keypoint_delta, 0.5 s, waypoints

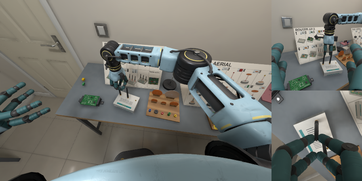R -90 457 356, 6 100 -5, 69 0 73, 3, tips 18 -10 131, 19 9 131, -19 6 131, -19 -7 130. L -339 277 168, 59 7 80, 80 -7 -59, 112, tips 19 66 131, 19 -66 131, -19 -66 131, -19 66 131. Base. Camera 1457, 0 81 58, 100 0 0

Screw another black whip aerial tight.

R489500498478500522478500470t500504498i500494497m500496498r500503498 L499500500501501501501500501 B500499500
